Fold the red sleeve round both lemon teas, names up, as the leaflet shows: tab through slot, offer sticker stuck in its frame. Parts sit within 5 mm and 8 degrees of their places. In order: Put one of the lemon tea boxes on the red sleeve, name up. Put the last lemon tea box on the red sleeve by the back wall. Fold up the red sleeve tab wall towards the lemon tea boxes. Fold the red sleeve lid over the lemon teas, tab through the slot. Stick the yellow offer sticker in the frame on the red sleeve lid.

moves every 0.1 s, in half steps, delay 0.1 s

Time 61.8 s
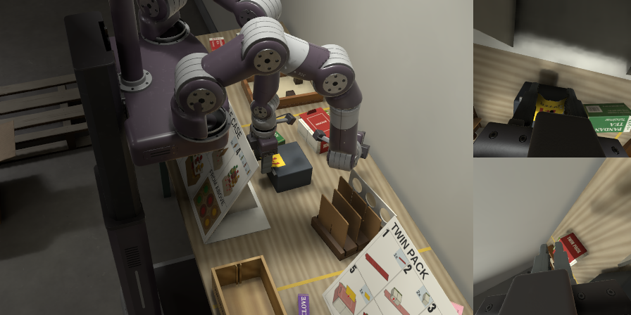C545 R586791558534552579479586453012e551694510 L519814555499600501466499594044e513687558

L500476502495500513500
L501476504495500513500
L503476503495500513500
L505474503497500512500
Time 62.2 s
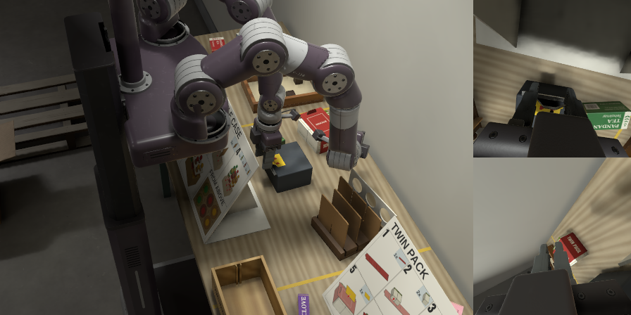C545 R586790558534552579480586453012e551694510 L519810555491600497466500594044e508685565

L507468504
L507466506
L507466506500500498500
L505478503
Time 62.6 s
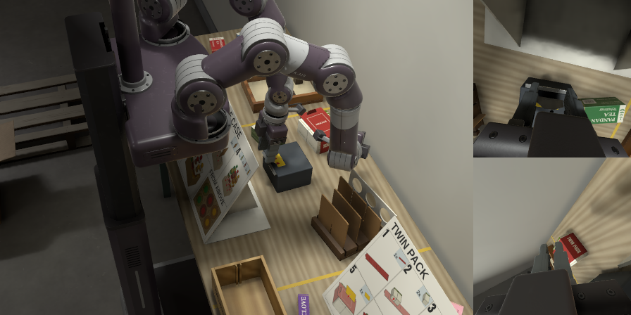C545 R586791558534552579479586453012e551694510 L521805556486599495466500594044e509680568

L500490502
L498498501
hold
hold
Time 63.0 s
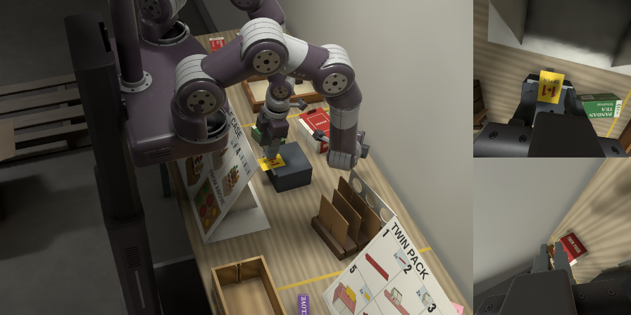C545 R586791558534552579479586453012e551694510 L522801556487599496466500594044e508678568

hold
L499480506500494500500
L501462511502484500496
L505468520503468503500
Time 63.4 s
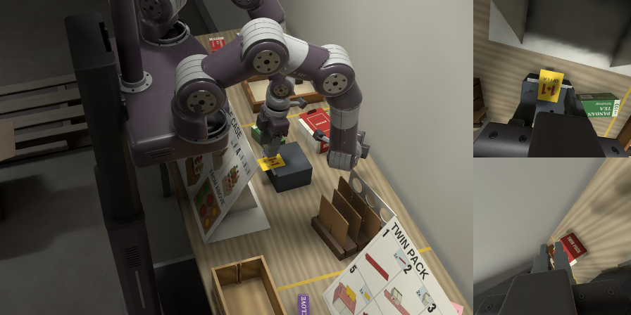C545 R586791558534552579479586453012e551694510 L522799557487599495463499593043e508677569

L507486529503454503497
L511494538505442503500
L513494540505436505496
L512494542507432506500
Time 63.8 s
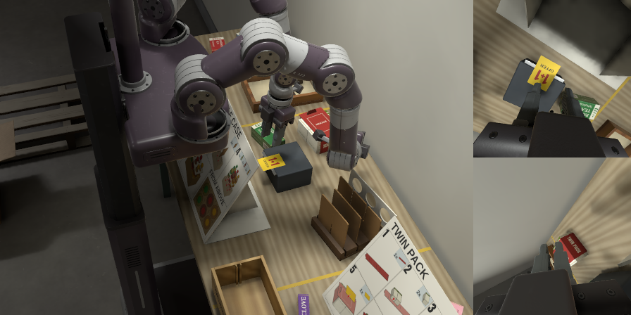C545 R586791558534552579479586453012e551694510 L524796562487599494438497578037e509673573

L514494543507432504496
L514494543507430504500
R494498500500498500500 L513496540507432504497
R480500497498490500500 L514496541507432504500
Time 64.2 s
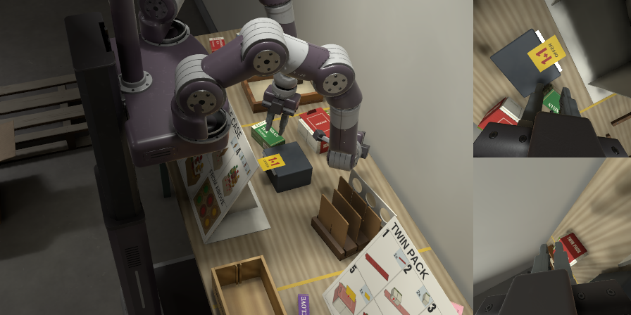C545 R586791558534552579480586453012e551694510 L528795572487599491406490532026e512672580

R463502493496482499503 L514496543507432506496
R441502489494472500500 L514494543505432505500
R427504486494464500504 L513494540505434505500
R421504484494460500500 L513494540503432505500
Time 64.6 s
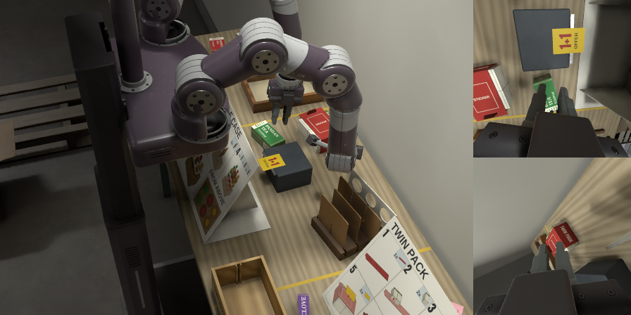C545 R577791556522554581487584447016e551693508 L532794580488599489402486483022e514671587

R420504484494458500500 L513494538500432506500
R420504484494458500500 L515494539497432505500
R420506482494460500500 L517494539496432507500
R420506482494460500503 L516494541496432507500
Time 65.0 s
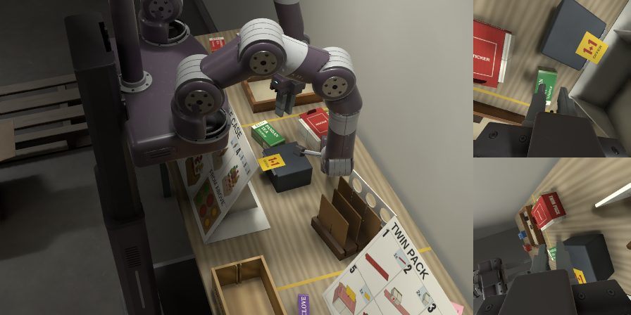C545 R561793552498558581503581442016e551692504 L535793588490598483423481439022e515671596

R420504482494458500504 L515494539496432507500
R418506481494458500500 L515494539497432505500
R417512479494460500500 L515494539497432505500
R420522482496470501500 L516494541497434505500
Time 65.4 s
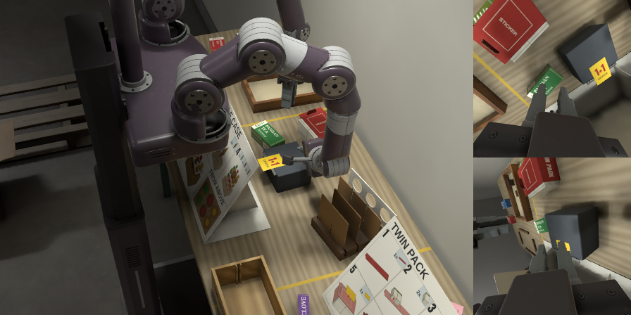C545 R545794548476562575520579442020e550691503 L539792596495597476463476410022e515671604

R427530488496478501500 L517494539497434505500
R436536492498486501500 L514494534497440505500
R446538495 L511496530497452505500
R451538496498498500500 L507496522497464503500
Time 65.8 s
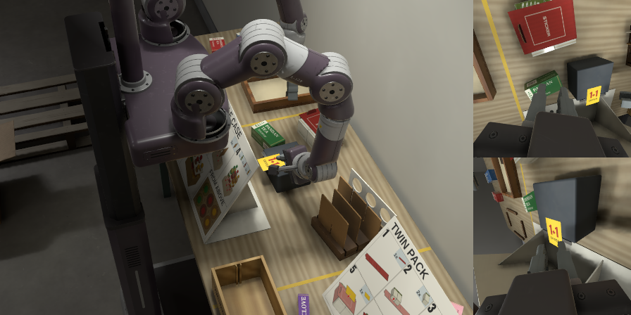C545 R531801546465563570528578444020e550695504 L543791604503596473507473404022e514671611

R462530497 L505496514498476501500
R476516498 L500498506500488500500
R490506498
hold
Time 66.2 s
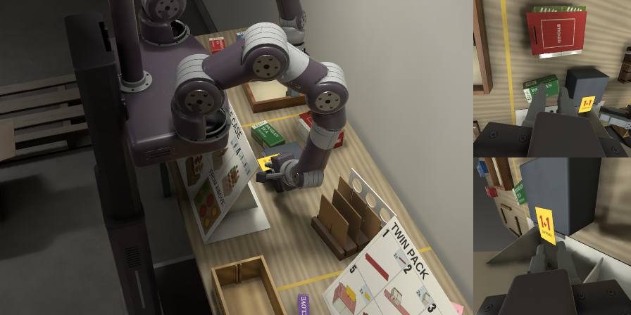C545 R525807545465563569528577443020e548701504 L544791607506596473522472407022e514671614

hold
hold
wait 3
R500498500e457502499 Le504502501
hold
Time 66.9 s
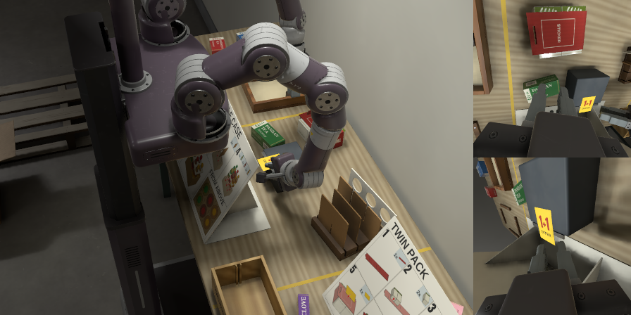C545 R525807545465564569528577443020e548702504 L544791607506596473522472406022e514671614

hold
hold
R486512499502498500500 L500498500
R476522498
